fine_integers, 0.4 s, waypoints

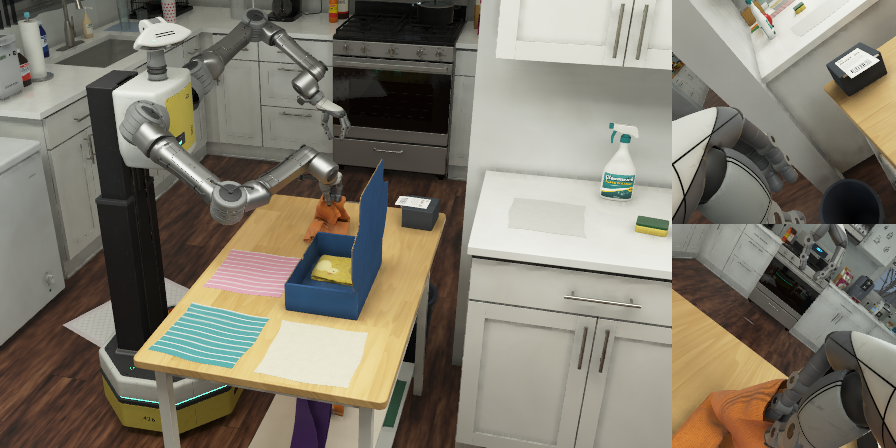R 629 34 117, 0 21 -98, 0 98 21, 1, tips 16 38 136, 25 54 136, 7 56 137, -11 51 131. L 572 403 211, 9 0 -100, -100 0 -9, 26, tips 15 -29 134, 25 -72 136, 7 -72 135, -11 -72 131. Base. Camera 1153 -2333 1245, -19 87 -45, 98 21 0
62883,3373,11669,-12,31194,3384,125,1628,3758,13553,2473,5394,13566,703,5612,13688,-1117,5141,13136,57204,40264,21111,-21782,21773,-984,2636,1509,-2942,13407,2484,-7217,13584,684,-7179,13516,-1120,-7237,13145,0,0,0

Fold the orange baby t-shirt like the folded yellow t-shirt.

62911,823,10169,-6,31211,3447,0,1827,5351,13056,2284,4606,13273,668,5123,13374,-1117,5207,13095,57184,40265,21109,-21794,21802,-959,2706,1478,-2939,13406,2479,-7200,13580,682,-7184,13513,-1115,-7190,13142,70,-2,-1
